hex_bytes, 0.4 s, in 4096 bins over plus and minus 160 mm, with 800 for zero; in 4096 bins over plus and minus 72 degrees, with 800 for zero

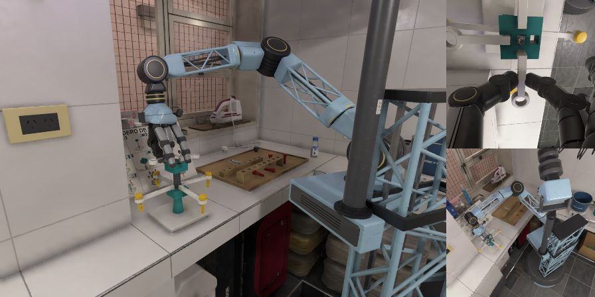R -200 261 820, 8 99 -9, 71 -12 -69, 5, tips 0 -14 176, 30 95 176, 0 14 178, -30 98 176. Base. Camera 503, 0 27 96, 100 -1 0

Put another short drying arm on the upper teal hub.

8037EB8BA800800800FFF800800800800800800800800800800800800800800800
